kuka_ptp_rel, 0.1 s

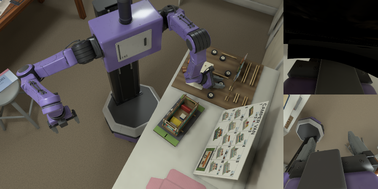R joints 135 108 68 124 -26 -152 82, 330 -460 230, 0 0 -100, 0 -100 0, 94. L joints 115 -6 -4 124 -96 -74 32, 406 423 30, 39 82 -42, -90 43 0, 38. Torso joints 740. Base. Camera 900 -333 1298, -45 21 -87, 46 89 -3

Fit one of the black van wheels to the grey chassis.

L: PTP_REL {A1 2.42, A2 0.55, A3 0.65, A4 0.78, A5 0.29, A6 1.56, A7 -3.28}
L: GRIP(28.1)
